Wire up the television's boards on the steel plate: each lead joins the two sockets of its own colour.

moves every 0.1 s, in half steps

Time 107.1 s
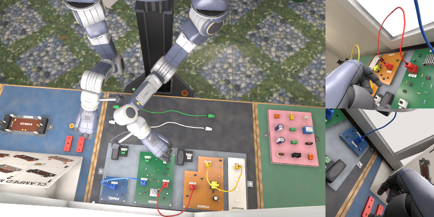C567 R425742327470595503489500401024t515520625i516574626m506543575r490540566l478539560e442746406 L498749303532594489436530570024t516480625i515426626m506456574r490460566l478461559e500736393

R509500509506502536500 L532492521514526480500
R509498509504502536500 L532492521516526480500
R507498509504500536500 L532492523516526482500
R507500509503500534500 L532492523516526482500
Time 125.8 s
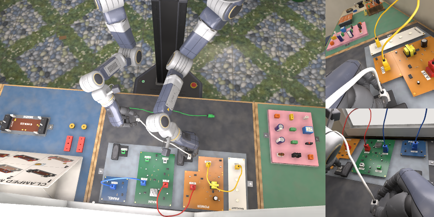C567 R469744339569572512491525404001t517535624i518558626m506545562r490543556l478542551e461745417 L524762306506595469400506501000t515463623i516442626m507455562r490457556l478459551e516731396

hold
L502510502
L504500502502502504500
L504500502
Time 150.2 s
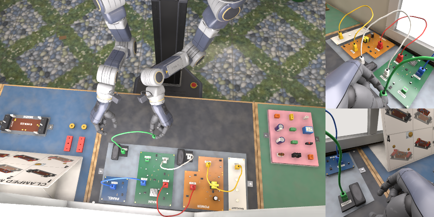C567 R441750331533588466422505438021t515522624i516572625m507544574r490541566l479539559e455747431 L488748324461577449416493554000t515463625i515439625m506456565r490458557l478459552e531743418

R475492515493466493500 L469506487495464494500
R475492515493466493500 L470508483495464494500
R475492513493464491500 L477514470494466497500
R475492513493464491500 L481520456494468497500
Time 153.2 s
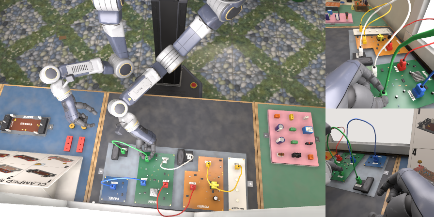C567 R426744340567574494491500400021t515522624i516572625m507544574r490541566l479539559e452741403 L480760304495575434400500508000t516463625i516439625m507456564r490457557l479459552e506725399

L502506500520500498500t500492497i501508498
L502504496532500499500t500490496i502510497m500499499
L502504496536500498500t500489496i502511496l500499500
L502504496538502496500t500488496i502513496
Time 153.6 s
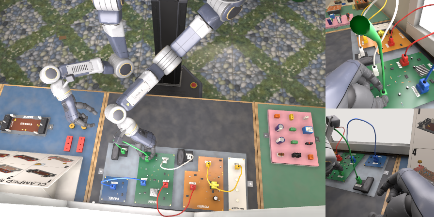C567 R426744340567574494491500400021t515522624i516572625m507544574r490541566l479539559e452741403 L480760304496588452400500508000t516462624i516439625m507455564r490457557l478458552e503718393

L502506498536502496500t500486495i502514495m500500499r500500499
L502506500532500499500t500485495i502516495l500500499
L502506502522500500500t499485495
hold
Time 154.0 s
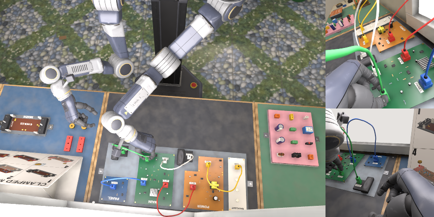C567 R426744340567574494491500400021t515522624i516572625m507544574r490541566l479539559e452741403 L480760303497595469400500508000t516462624i516439625m507455563r490457556l478458551e501708384

hold
hold
hold
L499510508501508492500t500477491i504524490l501500501
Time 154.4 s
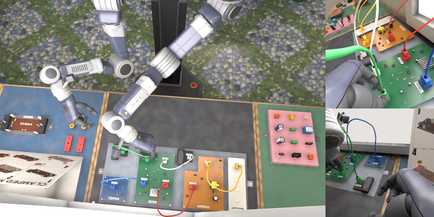C567 R426744340567574494491500400021t515522624i516572625m507544574r490541566l479539559e452741403 L480760303498595469400500509000t516462624i516439625m507455563r490457556l478458551e501708384

L497510510500516484500t502471486i506531485
L499514510501514486500t502470486
L501518510501508492500i506531484
L501522508502506496500t501471486
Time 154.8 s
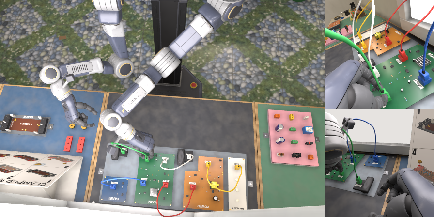C567 R426744340567574494491500400021t515522624i516572625m507544574r490541566l479539559e452741403 L479760304504595468402510517000t517461624i516440625m507455563r490457556l478458551e501709385

L503524506502504496500
L503528508502504496500
L503530508504504498500
L503526506t502470485i505530485l500500499
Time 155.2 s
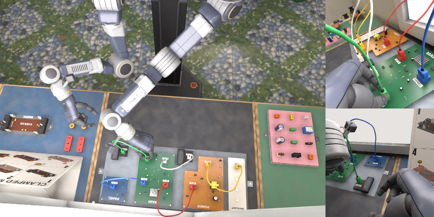C567 R426744340567574494491500400021t515522624i516572625m507544574r490541566l479539559e452741403 L479762304505594466403512519000t517460624i516439625m507455563r490457556l478458551e501709385

hold
L505512506504496504500
L505502506505494508500
L505502506505496506500
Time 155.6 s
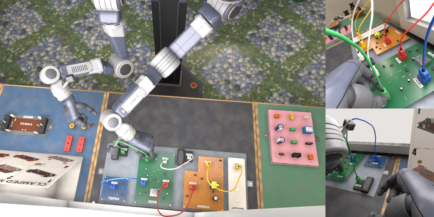C567 R426744340567574494491500400021t515522624i516572625m507544574r490541566l479539559e452741403 L479762304503595468402509517000t517459623i516438625m507455563r490457556l478458550e501709385

hold
hold
hold
L503502506t501478490i503524490
L503500508t500492497i501509497
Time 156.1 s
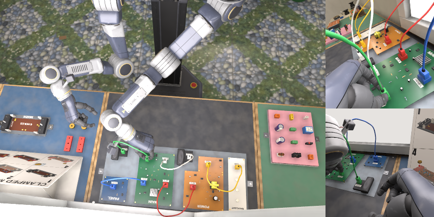C567 R426744340567574494491500400021t515522624i516572625m507544574r490541566l479539559e452741403 L479761304503595468402509517000t517460624i516438625m507455563r490457556l478458550e501710385

L506492516t500501500i500499500
L507484529t500502500i500498500
L511470549500498500500t499502500i500497500e497534551
R502498504 L520460562t499506500i500495500m500500501r500500501l500500501
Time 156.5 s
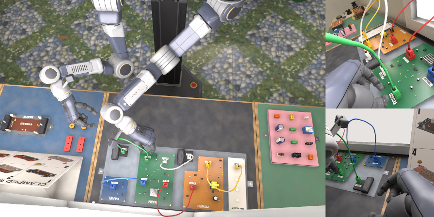C567 R426744340567574494491500400021t515522624i516572625m507544574r490541566l479539559e452741403 L481757311503595469402508516002t518463624i516436625m507455563r490457556l478458550e501715392

L533460571t499517500i500487500m500501505r500500503l500502503
L542464578t498519500i499487500m500500506r500501504l501503504
L550464581500500500500i499492500m500500506r500502507l500501504e523548570
L555464583m500500506r500501504l501500503e516536579
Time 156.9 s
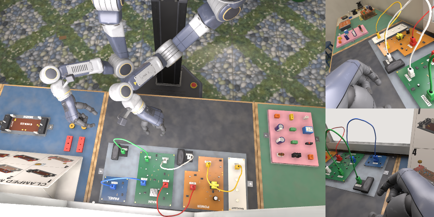C567 R426744340567574494491500400021t515522624i516572625m507544574r490541566l479539559e452741403 L490749329502595469402508516027t516481624i515423625m507455569r490459562l478460555e505727407

L554466581m500501505r500499504l500500502e510522579
L552468573r500500502l500500502e505512574
L540476556r500500502l500500502e502504558
L526486538m500500501e498498538
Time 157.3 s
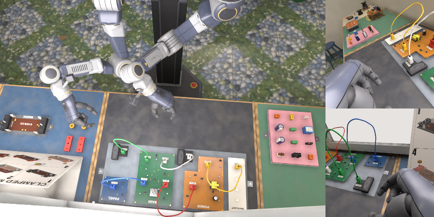C567 R426744340567574494491500400021t515522624i516572625m507544574r490541566l479539559e452741403 L500742343502595468402508516028t515483624i515423625m507456574r490459564l478460557e507731423

L514494517r500501501l501500502e498496518
L505498506r500501501
hold
Lr500500501l500501501
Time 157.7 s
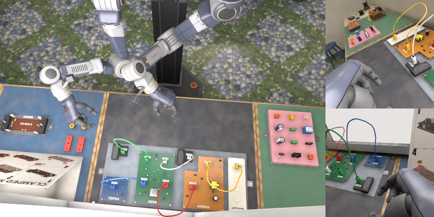C567 R426744340567574494491500400021t515522624i516572625m507544574r490541566l479539559e452741403 L501742344503595469402508516028t515483624i515423625m507456574r490460566l479460559e507730426

hold
hold
hold
hold
